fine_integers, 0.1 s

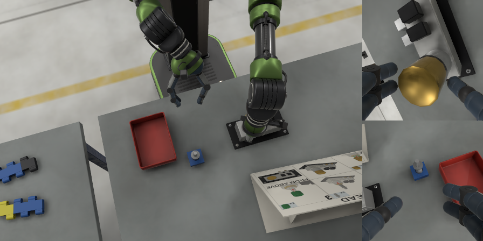R 515 -175 210, 59 -20 -79, -32 -95 0, 47, tips 0 -33 145, 12 32 147, -12 32 147. L 622 -4 142, -31 22 -93, 76 -53 -38, 58, tips 0 38 146, 12 -37 147, -12 -37 147. Base. Camera 868 -265 1044, -34 5 -94, 33 94 -6
51527,-17458,21040,28342,-4735,9829,4708,0,-3265,14528,1152,3153,14681,-1152,3153,14681,62170,-352,14153,-24713,-12897,2504,5836,0,3822,14556,1152,-3749,14661,-1151,-3699,14655,0,0,0

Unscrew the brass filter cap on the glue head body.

51558,-17470,21038,28331,-4725,9822,4755,0,-3322,14504,1151,3147,14647,-1152,3147,14647,62042,-375,13688,-26609,-7506,1463,5871,0,3804,14558,1152,-3788,14671,-1151,-3715,14676,17,8,3
